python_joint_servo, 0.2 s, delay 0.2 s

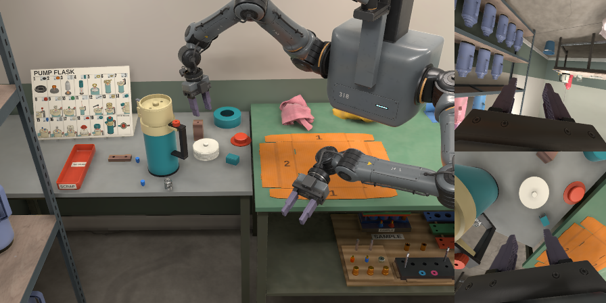R joints 137 9 113 114 52 38 66, 298 -535 976, -3 18 -98, -99 12 5, 50. L joints 71 28 -98 117 -9 -89 106, 537 20 924, 92 0 -39, 0 100 0, 49. Torso joints 335. Base. Camera 1463 543 1876, -63 -52 -57, -62 78 -3
right.servo_j([2.387, 0.154, 1.967, 1.995, 0.912, 0.658, 1.150])
right.gripper.move(0.050)
left.servo_j([1.232, 0.483, -1.702, 2.050, -0.163, -1.561, 1.851])
left.gripper.move(0.049)
torso.move(0.335)
base.move(0.000, 0.000, 0.000)

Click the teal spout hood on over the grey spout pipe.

right.servo_j([2.227, 0.227, 2.081, 2.095, 0.899, 0.467, 0.917])
left.servo_j([1.233, 0.484, -1.703, 2.050, -0.163, -1.560, 1.852])
